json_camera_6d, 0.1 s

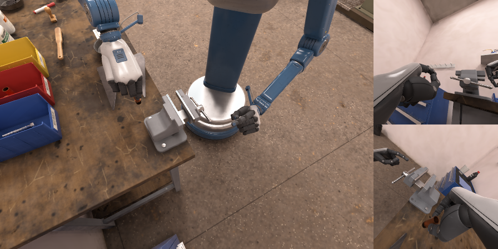R -199 -123 714, -8 52 85, 46 78 -43, 8, tips 22 44 177, 22 85 178, 9 62 94, -13 58 83, -30 58 75. L 179 -1 823, -92 39 -11, -19 -18 96, 0, tips 47 -111 134, 42 -157 172, 8 -57 91, -14 -53 83, -31 -53 77. Camera 1581, 1 -48 -88
{"right": {"position": [-0.199, -0.123, 0.714], "rotation": [0.883, -0.357, 0.306, 0.462, 0.776, -0.430], "gripper": 0.008, "thumb": [0.022, 0.044, 0.177], "index": [0.022, 0.085, 0.178], "middle": [0.009, 0.062, 0.094], "ring": [-0.013, 0.058, 0.083], "little": [-0.030, 0.058, 0.075]}, "left": {"position": [0.179, -0.001, 0.823], "rotation": [-0.355, -0.903, -0.241, -0.190, -0.183, 0.965], "gripper": 0.000, "thumb": [0.047, -0.111, 0.134], "index": [0.042, -0.157, 0.172], "middle": [0.008, -0.057, 0.091], "ring": [-0.014, -0.053, 0.083], "little": [-0.031, -0.053, 0.077]}}

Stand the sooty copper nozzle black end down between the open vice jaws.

{"right": {"position": [-0.197, -0.145, 0.675], "rotation": [0.882, -0.359, 0.305, 0.463, 0.777, -0.426], "gripper": 0.000, "thumb": [0.022, 0.054, 0.174], "index": [0.023, 0.077, 0.175], "middle": [0.009, 0.062, 0.091], "ring": [-0.014, 0.058, 0.082], "little": [-0.030, 0.058, 0.073]}, "left": {"position": [0.179, -0.002, 0.823], "rotation": [-0.355, -0.903, -0.241, -0.189, -0.183, 0.965], "gripper": 0.000, "thumb": [0.047, -0.111, 0.134], "index": [0.041, -0.157, 0.172], "middle": [0.008, -0.057, 0.090], "ring": [-0.014, -0.053, 0.084], "little": [-0.031, -0.054, 0.077]}}
